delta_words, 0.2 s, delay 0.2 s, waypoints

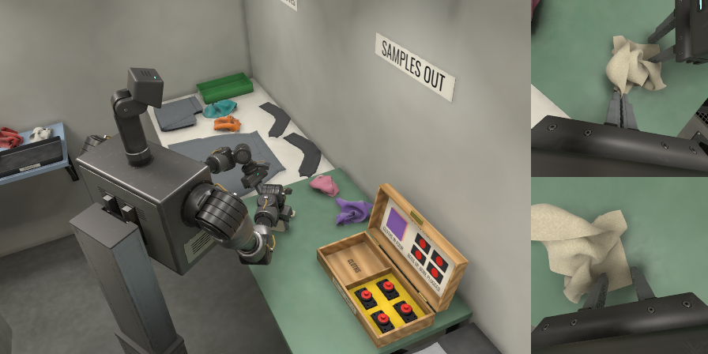R -65 1361 1424, 9 98 19, 90 0 -43, 41. L -131 1306 1551, 34 91 -26, -61 0 -79, 2. Base. Camera 1376, -6 61 79, 100 9 0

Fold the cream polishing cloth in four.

R down 3 tipaway 0 close 18 L down 1 away 1 tipaway 0 close 1 B500500500
